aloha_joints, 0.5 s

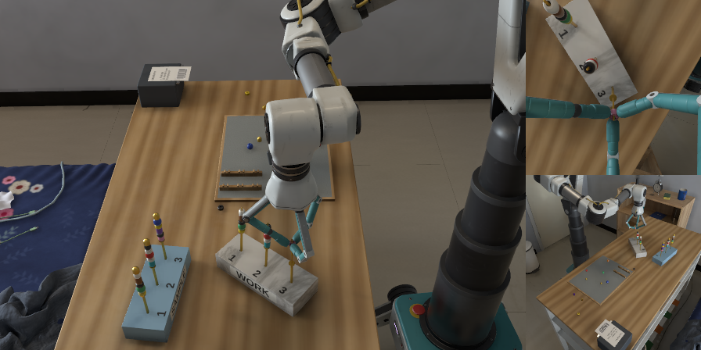R joints 67 5 -86 99 68 -95 -73, 464 150 925, -1 0 -100, -97 25 1, 8, tips 0 -10 167, 10 6 167, -9 4 167. Torso joints 459. Base. Camera 552 836 1729, -4 -75 -66, -100 9 -4
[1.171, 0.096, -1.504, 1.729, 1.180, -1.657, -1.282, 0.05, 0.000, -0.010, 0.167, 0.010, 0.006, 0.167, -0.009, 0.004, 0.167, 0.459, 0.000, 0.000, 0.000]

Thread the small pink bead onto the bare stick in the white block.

[1.153, 0.097, -1.522, 1.720, 1.157, -1.637, -1.287, 0.00, 0.000, -0.009, 0.166, 0.008, 0.005, 0.166, -0.006, 0.003, 0.166, 0.459, 0.000, 0.000, 0.000]
